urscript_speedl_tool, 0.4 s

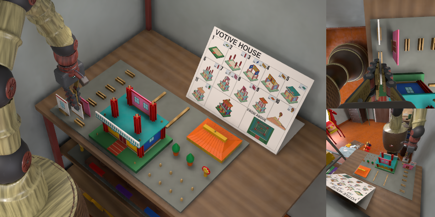R -313 1333 1215, 0 100 0, 67 0 74, 3. Base. Camera 1461, 0 75 66, 100 0 0

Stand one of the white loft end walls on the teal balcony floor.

speedl(in_tool([-0.035, 0.012, -0.238, -0.01, 0.00, 0.21]), a=5)
rq_move(255)
set_base([0.000, 0.000, 0.000])
